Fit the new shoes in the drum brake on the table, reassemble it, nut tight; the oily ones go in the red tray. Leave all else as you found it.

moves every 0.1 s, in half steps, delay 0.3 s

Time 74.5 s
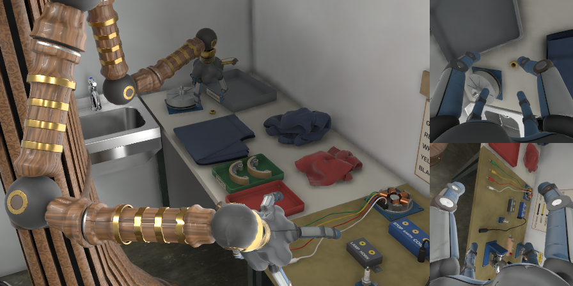C528 R528684475540568561591463482195t500390679i609500679m500609679r391500679e401640464 L481708749498591541581526448149t500584686i612500679m500416686r389500679e411658646

Li506500495
Li504500497
hold
L496498501t500493500m500503500
L490498507498502499500t500488500m500508500
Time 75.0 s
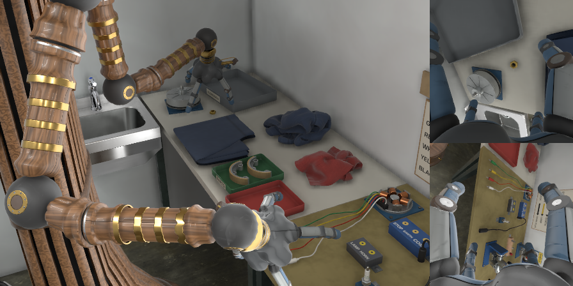C528 R528684475540568561591463482195t500390679i609500679m500609679r391500679e401640464 L481708749498591541581526448195t500610679i646500657m500391679r355500659e411658646

L480496516494504500500t500488500m500512500
L465490529489510499500t500491500m500511500
L452486541486514496500t500494500m500511500
L440484551484516494500t500495500m500511500
L437482556484516494500t500495500m500511500
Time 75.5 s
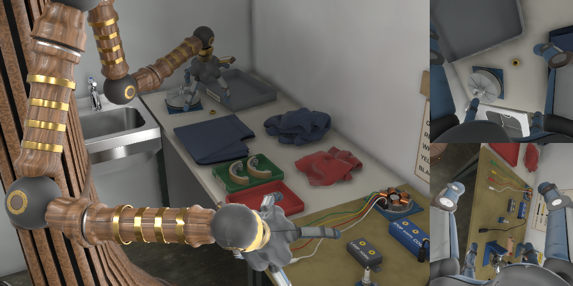C528 R529684475540568561591463482195t500390679i609500679m500609679r391500679e401640464 L477707753500593537579523443175t500597679i646500657m500402679r355500659e412658647

L435482556484516494500t500494500m500511500
L435482554484518494500t500493500m500511500
L436484554484518494500t500492500m500511500
L440488551486516496500t500492500m500511500
L456500536491510496500t500492500m500511500
